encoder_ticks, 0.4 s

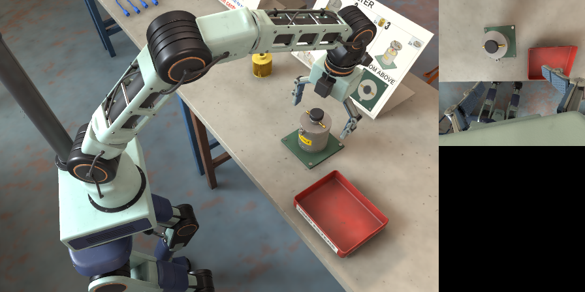R joints 19 37 25 77 -11 76 157, 571 -12 232, -10 7 -99, 48 -87 -11, 138. Torso joints 351. Base. Camera 227 -572 995, 8 59 -80, 96 -27 -10
2263,2463,2336,2920,1922,2909,3836,138,351,0,0,2048

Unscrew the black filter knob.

2161,2474,2329,2903,1872,2859,3955,138,352,0,0,2048
